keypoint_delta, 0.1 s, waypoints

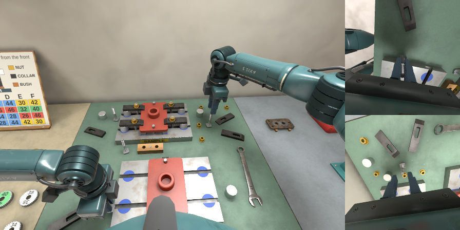R 157 441 504, 0 100 1, 9 1 -100, 28. L -177 497 166, -1 100 0, -6 0 100, 9. Base. Camera 1406, 0 69 72, 100 0 0

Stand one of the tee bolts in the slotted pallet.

R501500500 L503502500502499491501499508 B499500500
